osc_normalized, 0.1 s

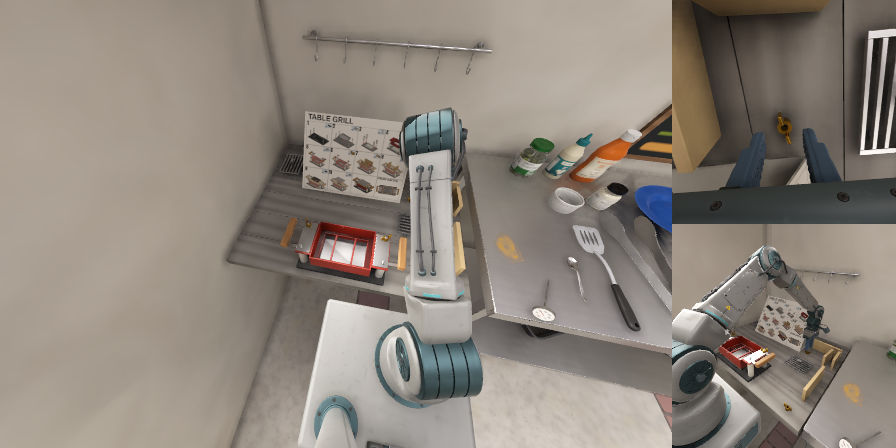R 660 -30 51, 0 1 -100, -100 6 0, 36. Base. Camera -6 164 717, 56 11 -82, 19 -98 0

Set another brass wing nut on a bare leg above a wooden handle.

[0.001, 0.001, -0.065, 0.000, 0.000, 0.000, 0.35, 0.000, 0.000, 0.000]
